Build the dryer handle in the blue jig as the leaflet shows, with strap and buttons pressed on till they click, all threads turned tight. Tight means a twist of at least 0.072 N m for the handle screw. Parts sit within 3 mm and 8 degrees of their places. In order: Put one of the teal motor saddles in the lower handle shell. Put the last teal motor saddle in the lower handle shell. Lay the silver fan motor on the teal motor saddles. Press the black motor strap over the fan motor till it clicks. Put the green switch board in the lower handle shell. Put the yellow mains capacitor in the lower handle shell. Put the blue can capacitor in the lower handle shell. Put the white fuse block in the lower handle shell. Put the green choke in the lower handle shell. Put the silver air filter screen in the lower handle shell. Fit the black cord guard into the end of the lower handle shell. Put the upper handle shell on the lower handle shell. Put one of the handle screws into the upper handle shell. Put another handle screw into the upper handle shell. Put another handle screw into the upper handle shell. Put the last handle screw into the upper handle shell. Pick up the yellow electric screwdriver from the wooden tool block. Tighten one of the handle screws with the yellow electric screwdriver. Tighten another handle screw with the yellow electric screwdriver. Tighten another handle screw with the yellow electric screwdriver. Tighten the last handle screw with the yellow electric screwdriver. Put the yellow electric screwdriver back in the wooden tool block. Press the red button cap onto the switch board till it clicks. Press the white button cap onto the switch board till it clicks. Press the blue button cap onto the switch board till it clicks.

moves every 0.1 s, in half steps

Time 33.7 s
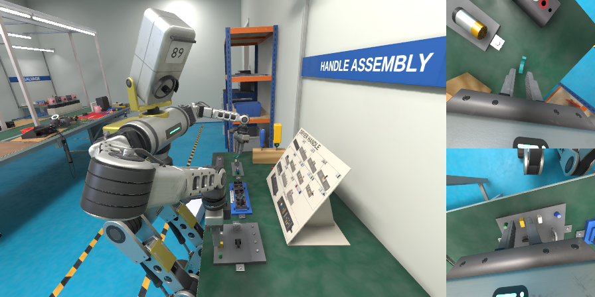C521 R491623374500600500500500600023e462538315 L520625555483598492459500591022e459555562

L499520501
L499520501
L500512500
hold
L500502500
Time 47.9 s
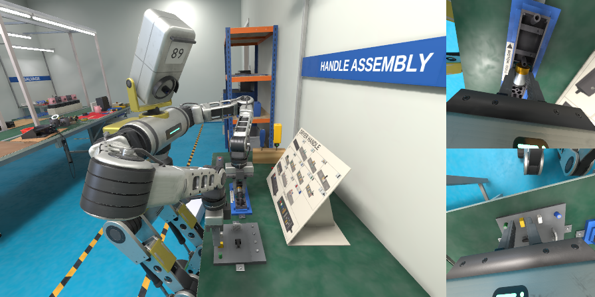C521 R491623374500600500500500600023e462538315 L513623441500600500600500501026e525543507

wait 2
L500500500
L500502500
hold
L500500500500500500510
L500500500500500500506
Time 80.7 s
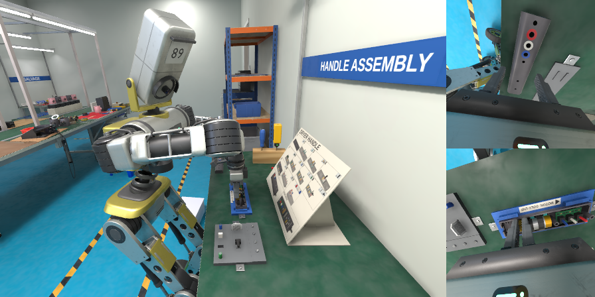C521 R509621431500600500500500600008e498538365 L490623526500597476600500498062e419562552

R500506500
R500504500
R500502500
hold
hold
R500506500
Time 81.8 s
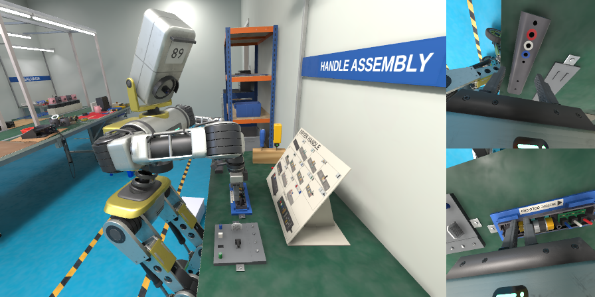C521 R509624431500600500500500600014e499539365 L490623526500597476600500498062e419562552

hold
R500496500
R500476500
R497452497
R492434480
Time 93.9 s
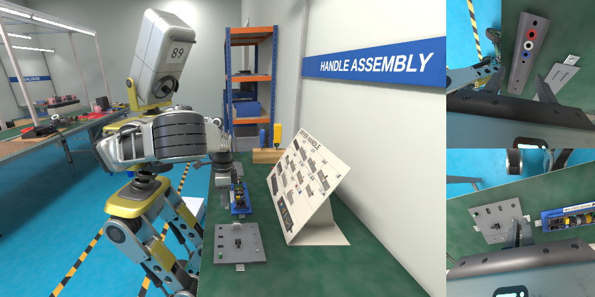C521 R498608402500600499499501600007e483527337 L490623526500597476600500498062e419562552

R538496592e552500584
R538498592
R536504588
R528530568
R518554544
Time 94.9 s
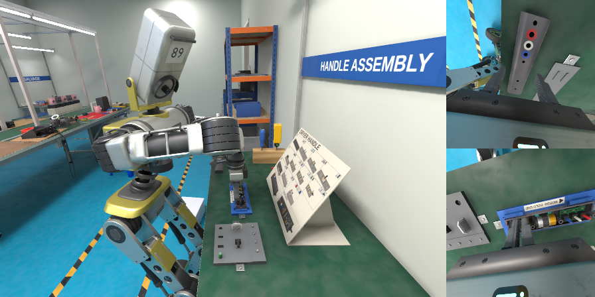C521 R508620428500600500499500600007e498536362 L490623526500597476600500498062e419562552

hold
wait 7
R500504500
R500506500
R500508500
R500506500
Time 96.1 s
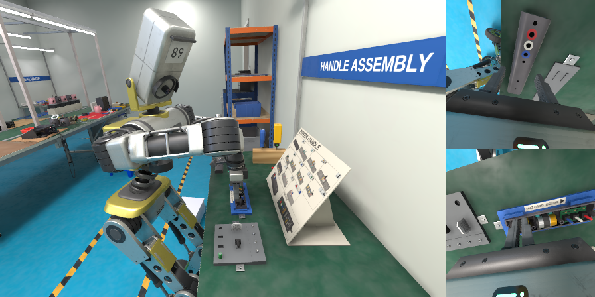C521 R508620428500600500499500600007e498536362 L490623526500597476600500498062e419562552

R500504500
hold
hold
hold
R500502500
hold
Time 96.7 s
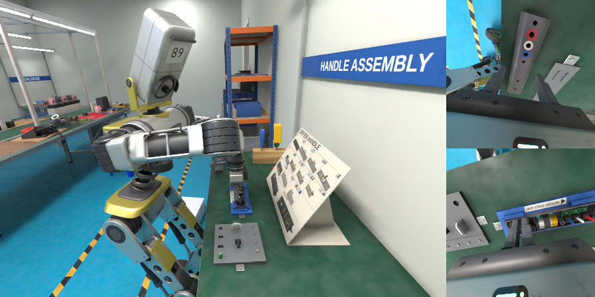C521 R508621428500600500499500600007e498537362 L490623526500597476600500498062e419562552

R500502500
R500502500500502500510
R500500500500502500506
R500500500500500500500
hold
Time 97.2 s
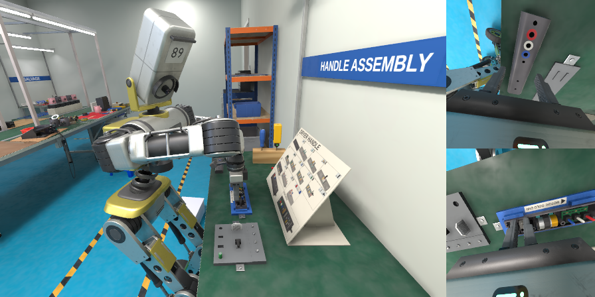C521 R508621428500600500499500600013e498537362 L490623526500597476600500498062e419562552

R500496500
R500476500
R500452494e490468490
R495440472e480456466
R486444443
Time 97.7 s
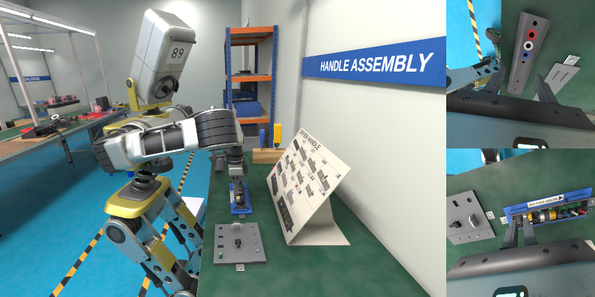C521 R508611424500600500499500600013e496531359 L490623526499597476600500498062e419562552

R482468416
R478496401499500501511
R478510395
R478510395
R478510395500500500500e431502413
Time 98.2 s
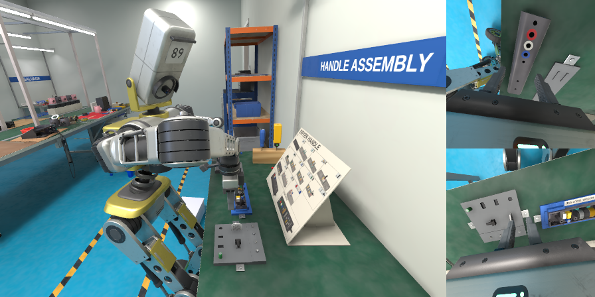C521 R502611397500600500499500600024e483529335 L490623526500597476600500498062e419562552

R478510395e424502420
R478510395
R477512397
R478520401
R482532414
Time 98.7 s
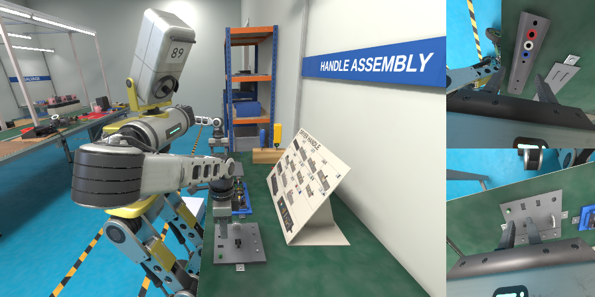C521 R496615370500600501499499600024e460533315 L490623526500597476600500498062e419562552

R488544445e456542470
R494548475
R499532493
hold
hold
hold
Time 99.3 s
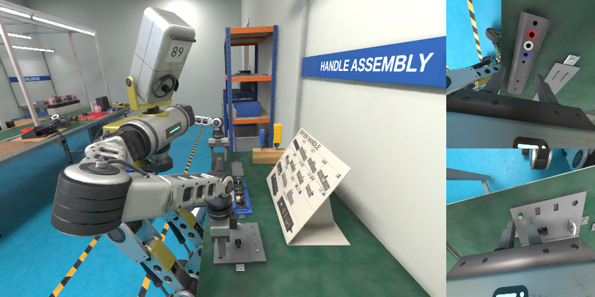C521 R495622364500600500499500600024e454540311 L490623526500597476600500498062e419562552

hold
R500500500
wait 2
R501510501500500503500
R501522501
R501522501500500503500
R501514501
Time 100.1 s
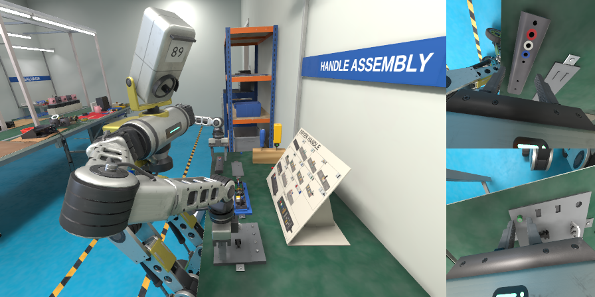C521 R495626365498600500499500600024e456541312 L490623526500597476600500498062e419562552

hold
R500502500
hold
R500500500500500500476
hold
hold
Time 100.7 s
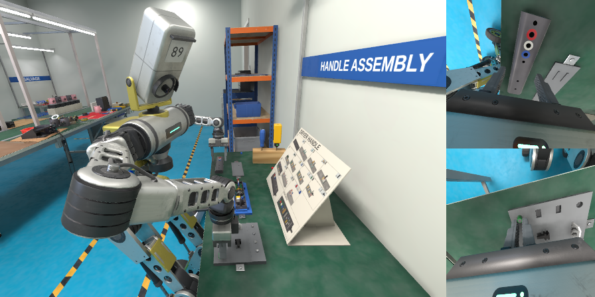C521 R495626365498600500500500600008e457541312 L490623526500597476600500498062e419562552

hold
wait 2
R500476500
R500450500
R503428509
R507424521
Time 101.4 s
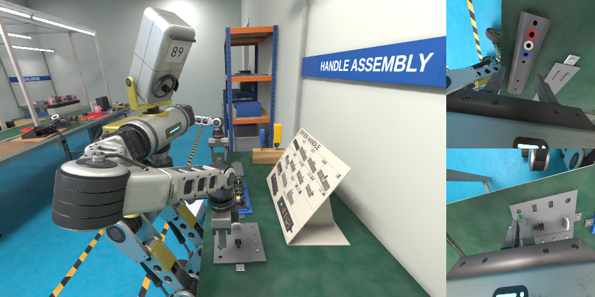C521 R495615366499600500500500600008e454538311 L490623526500597476600500498062e419562552

R517442551e539460529
R529466581
R535482598500500500500
R535492603501500499500
R536496605
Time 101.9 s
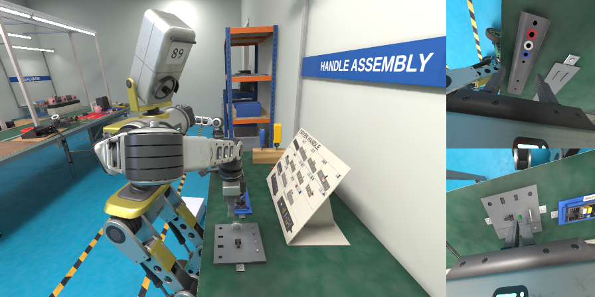C521 R503608389499600500499500600008e473531325 L490623526500597476600500498062e419563552

R536496605e579494582
R536496605e570492588
R535498603501500499500
R535498603
R533502599500500497500
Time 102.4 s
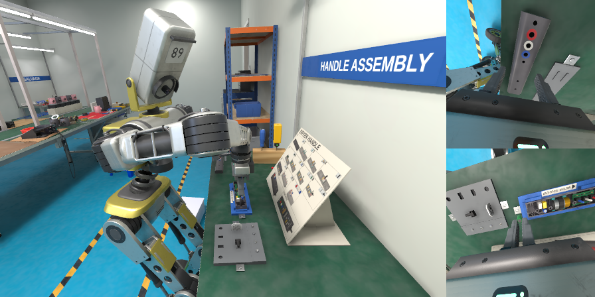C521 R513607417499600500500500600008e491530349 L490623526500597476600500498062e419562552

R528526582
R521550561
R511560531
R506552509
R501530499 L500500500
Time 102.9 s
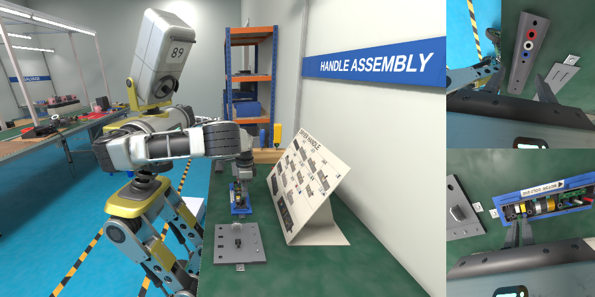C521 R517619428500600500499500600008e498538363 L490623526500597476600500498062e419562552

hold
hold
hold
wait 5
R499500501501500504500
R499502501503500506500
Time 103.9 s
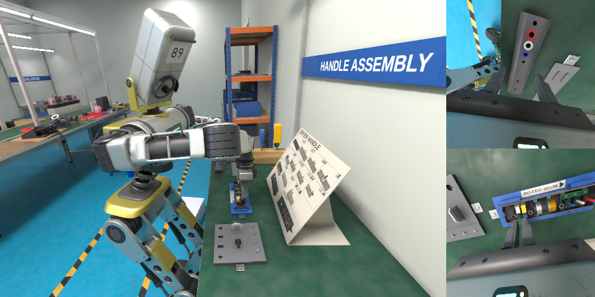C521 R517619428498600501499499600008e498539363 L490623526500597476600500498062e419562552

R499504501
R500506500
R500506500
R500506500
R500504500
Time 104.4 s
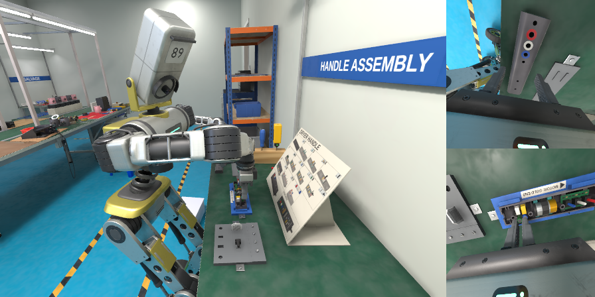C521 R517621428498600501499499600008e498540362 L490623526500597476600500498062e419562552

hold
hold
hold
R500502500e500492506
Re500492506
R500502500
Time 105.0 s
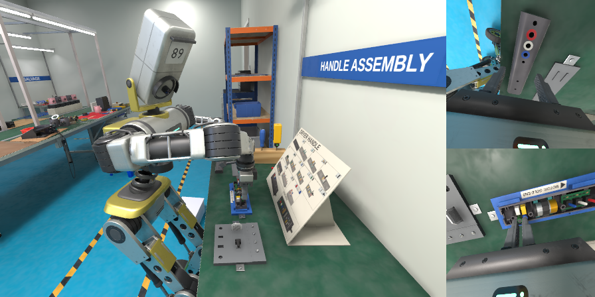C521 R517621428498600501499499600008e498539363 L490623526500597476600500498062e419563552

R500502500500500500510
R500502500500500500507
hold
hold
R500496500
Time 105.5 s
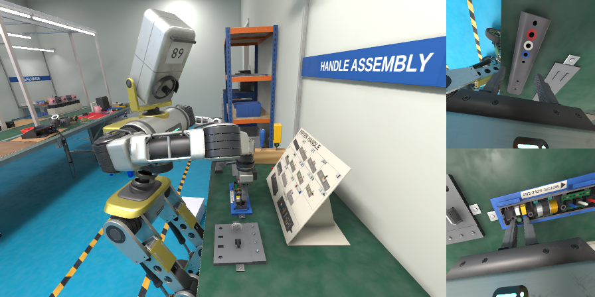C521 R517621428498600501499499600015e498540363 L490623526500597476600500498062e419562552

R500478500
R499458496
R494444477
R492442455
R489464429499500499500
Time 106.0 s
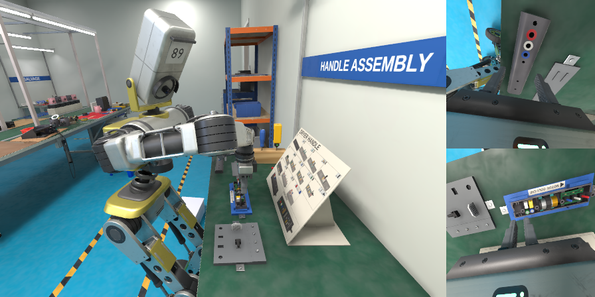C521 R515609421498600501499499600015e495533357 L490623526500597476600500498062e419562552

R488492411499500499503
R485508402499500499500
R484512404
R485524411499500499500e455504429
R488534425e464510446
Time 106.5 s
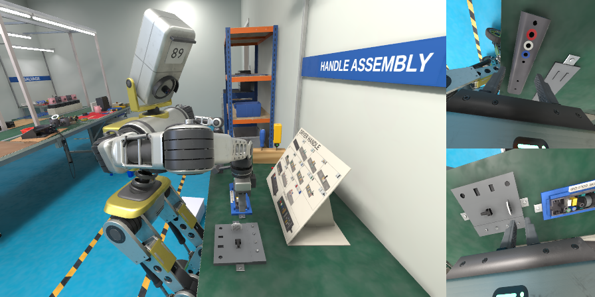C521 R511613396500600500499500600018e484533336 L490623526500597476600500498062e419562552

R492542452e480518469
R497544480e496520487
R499528496
R500508500
hold
hold
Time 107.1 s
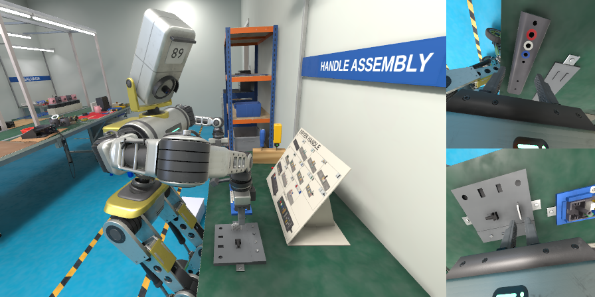C521 R510620392500600500499500600018e482536332 L490623526500597476600500498062e419562552

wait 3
R501510501
R501520501
R501524501
R501520501
R501516501
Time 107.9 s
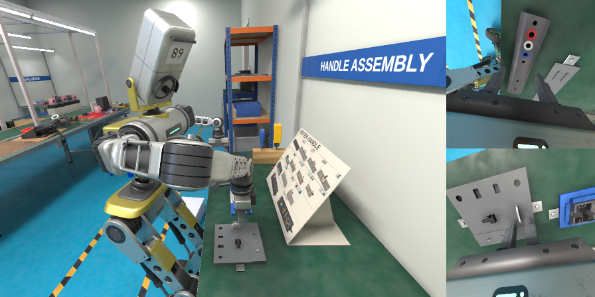C521 R511624392499600500499500600018e483539333 L490623526500597476600500498062e419562552

R500510500
hold
hold
R500500500500500500482
hold
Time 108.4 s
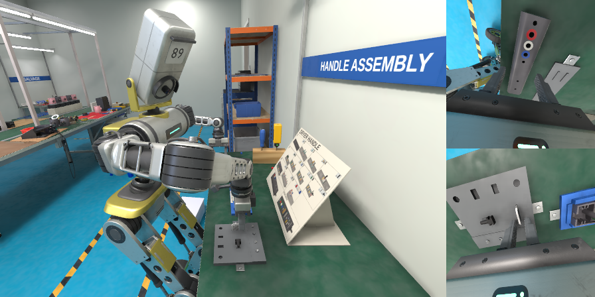C521 R511626392499600500499500600010e484540333 L490623526500597476600500498062e419562552

hold
hold
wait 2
R500478500
R500452500
R501432507
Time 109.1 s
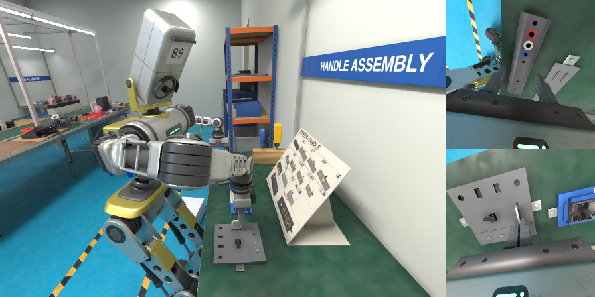C521 R511621392500600500499500600002e483537332 L490623526500597476600500498062e419562552

R504426521
R510442552
R515466584e543478570
R521482601
R521492603
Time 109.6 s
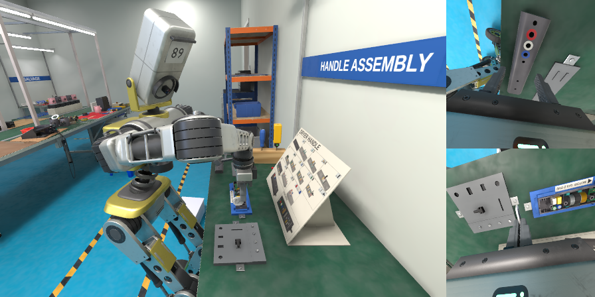C521 R514608408499600500499500600002e489530345 L490623526500597476600500498062e419562552

R515520586501500499500
R512544564
R507554533
R503548511
R500528500
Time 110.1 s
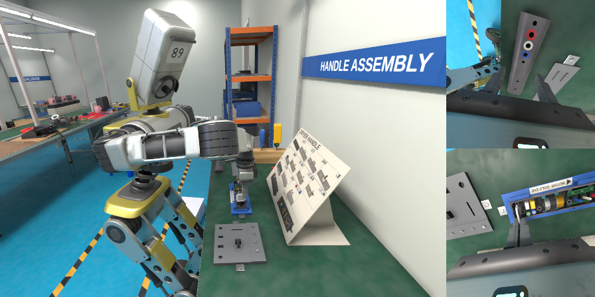C521 R517618423500600500499500600002e497537358 L490623526500597476600500498062e419562552

R500510500
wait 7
R501500499
hold
R499504499
R499506499
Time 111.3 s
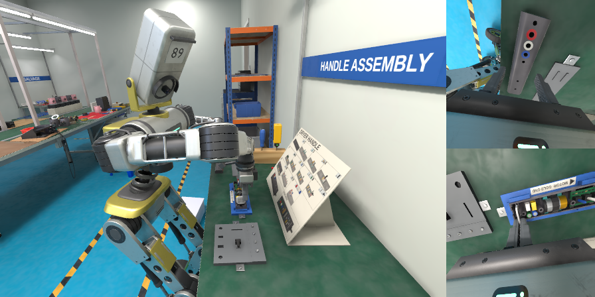C521 R517619422500600500499500600002e497538358 L490623526500597476600500498062e419562552

R500508500
R500506500
R500506500
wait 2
R500502500
R500498500
R500496500
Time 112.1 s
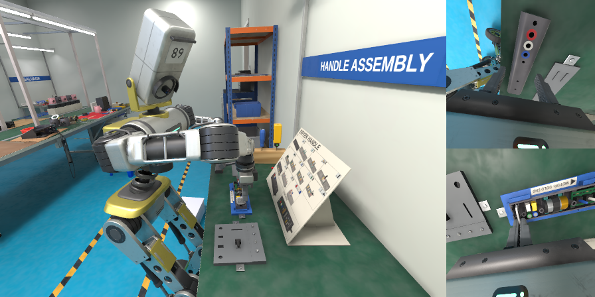C521 R517620422500600500499500600002e497538358 L490623526500597476600500498062e419562552

R499496501
hold
R501502501
R501506501
R500508500
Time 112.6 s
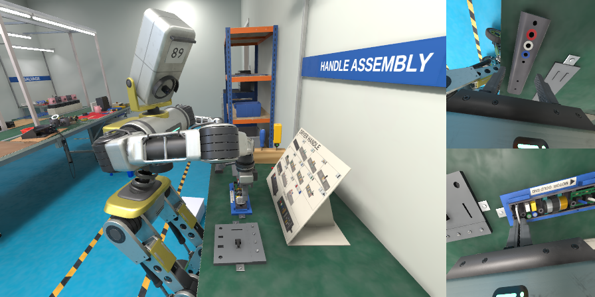C521 R517620423500600500499500600002e497538358 L490623526500597476600500498062e419562552

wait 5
R500502497
hold
R501504499
hold
R500506500
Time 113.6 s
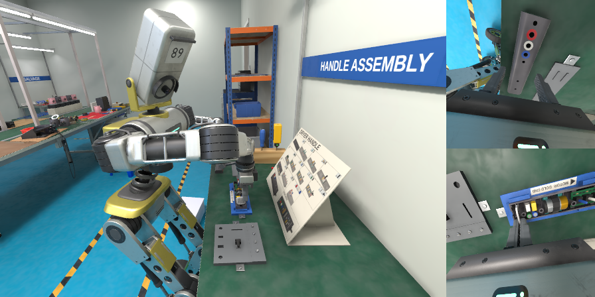C521 R517620422500600500499500600002e497539358 L490623526500597476600500498062e419562552

R500506500
hold
hold
R500506500
R500510500
R500514500
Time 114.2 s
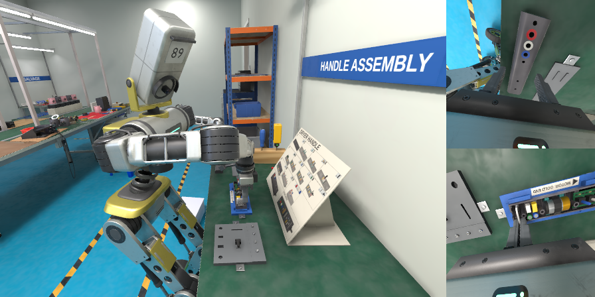C521 R517622422500600500499500600002e497540358 L490623526500597476600500498062e419562552

R500512500
Re501500504
R500504500500500500510
R500504500500500500506
hold
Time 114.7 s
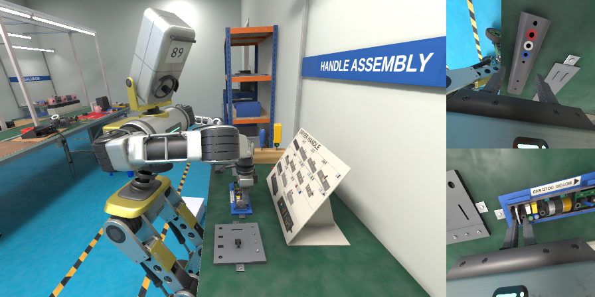C521 R517623423500600500499500600012e497540359 L490623526500597476600500498062e419562552

hold
R499500501
R499478501
R499454499501502501500
R496434482501518501500
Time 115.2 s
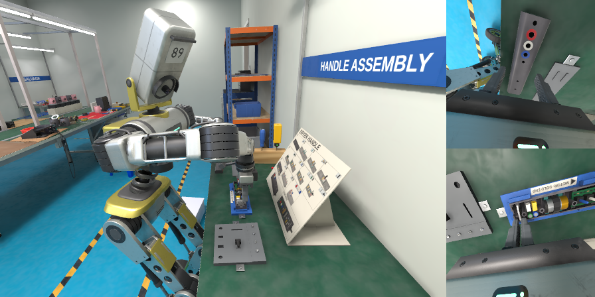C521 R517618422500600500500500600006e497537358 L490623526500597476600500498062e419562552

R492434458500538500500
R488460439500556500500e468460445
R485490428500568500500
R483508421499572501500
R483512421500572500526
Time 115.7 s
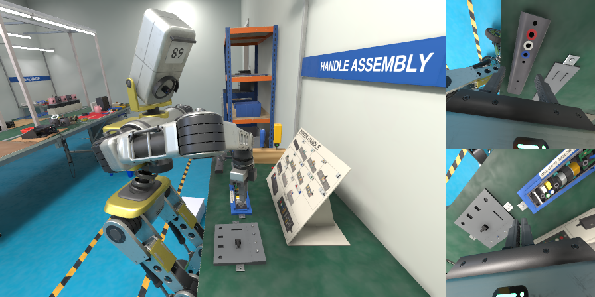C521 R513610406500600500549500587006e488529343 L490623526500597476600500498062e419562552

R483512421500572500500
R485512419500574500500
R485512419499574501500e452496446
R483512421499572501500e449496449
R483520424500570500500e451504453
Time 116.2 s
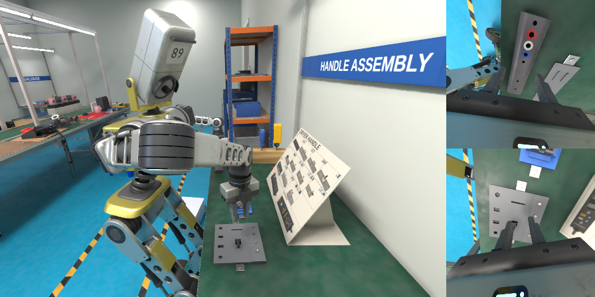C521 R509613385500600500593500537032e475529327 L490623526500597476600500498062e419562552

R486534429500566500500
R490546453500544500500
R494548477499522501500
R499532493
hold
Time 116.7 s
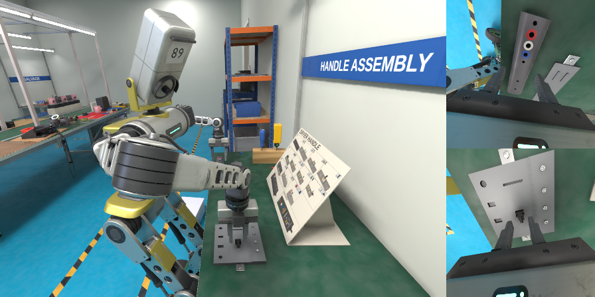C521 R506623374499600500600501502032e470534321 L490623526500597476600500498062e419562552

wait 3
R500500500
hold
hold
R500512500496502499500e504516499
R501524501493504499500e513528504
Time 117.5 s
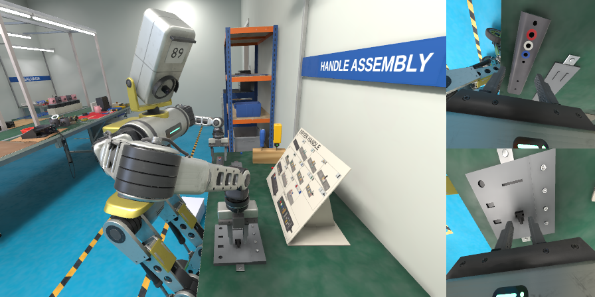C521 R506625374500600498600500502032e471535322 L490623526500597476600500498062e419562552

R501524501e510524501
R503516500e507512504
R501508499e503504503
hold
hold
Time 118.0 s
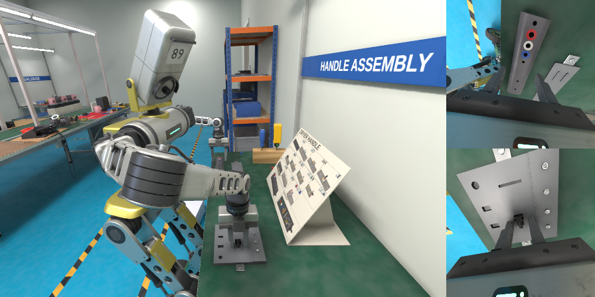C521 R507628374500600497600500501032e472539322 L490623526500597476600500498062e419563552

hold
R500500500500500500478
hold
hold
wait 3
R500478500
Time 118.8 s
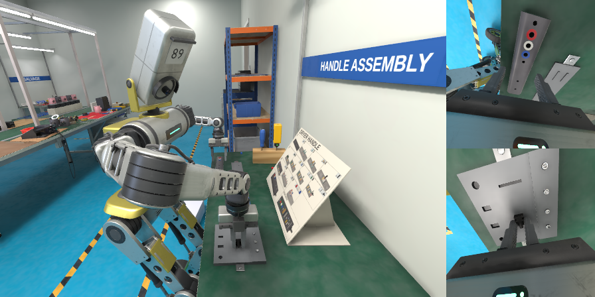C521 R507628374500600497600500501017e472539322 L490623526499597476600500498062e419563552

R499452501
R500434511
R503430525
R507446555
R511468585501500501500e553476554
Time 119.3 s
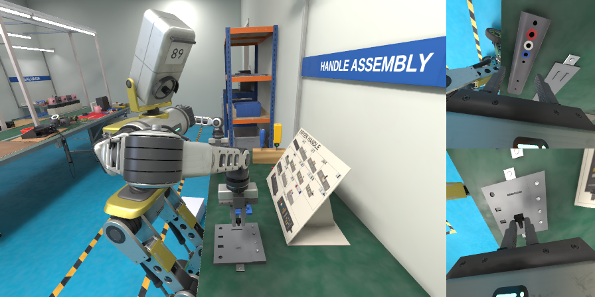C521 R508612383500600497600500501017e473532324 L490623526500597476600500498062e419563552

R515484600503500500500
R516492605
R514496605503500500500
R514500602503500500500
R512524584504500499500
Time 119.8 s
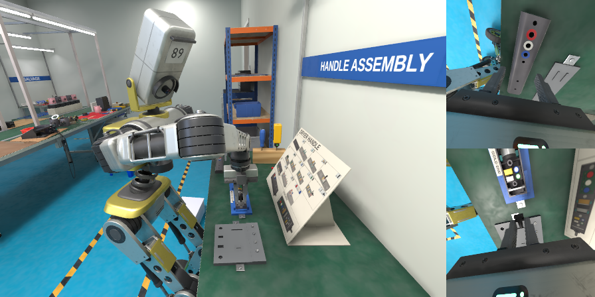C521 R512611410500600499600500501017e489530344 L490623526500597476600500498062e419562552

R508550559e534526554
R504558530
R503548509
R501528499
hold
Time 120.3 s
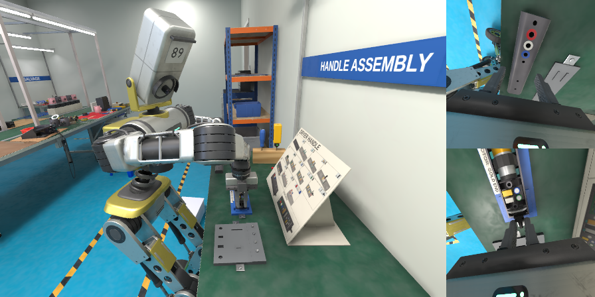C521 R513622416501600500600499501017e495537353 L490623526500597476600500498062e419562552

hold
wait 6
R499500501
R499502501500502503500
R499504501
R501506501
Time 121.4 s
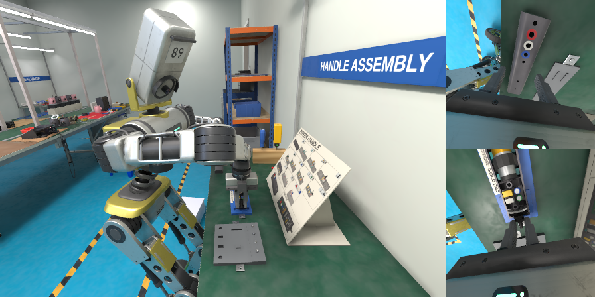C521 R513623416499600500600501500017e495537353 L490623526500597476600500498062e419562552

R500508500
R500508500
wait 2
R500502500
R500498500
R500496500
R500494500
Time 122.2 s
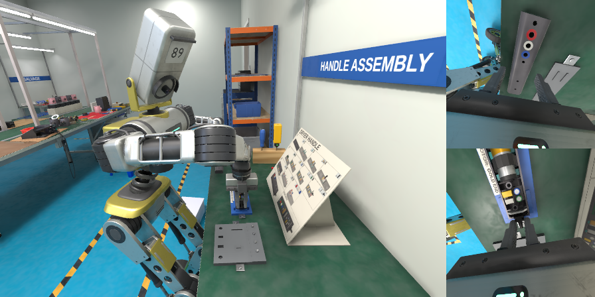C521 R513623416499600500600501500017e495538353 L490623526500597476600500498062e419562552

R500498500
R500504500
R500508500
R500506500
R500504500
hold
